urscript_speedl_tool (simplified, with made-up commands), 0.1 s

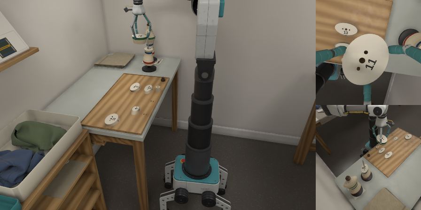R -131 504 1626, 0 100 1, 58 -1 81, 84, tips 0 -51 199, 42 22 199, -41 21 199. Base. Camera 1652, -1 55 84, 100 3 0

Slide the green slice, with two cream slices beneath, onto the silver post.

speedl(in_tool([0.097, 0.107, -0.055, -0.03, 0.00, 0.67]), a=5)
rq_move(154)
set_thumb([0.000, 0.000, 0.000])
set_index([0.000, 0.000, 0.000])
set_middle([0.000, 0.000, 0.000])
set_base([0.000, 0.000, 0.00])
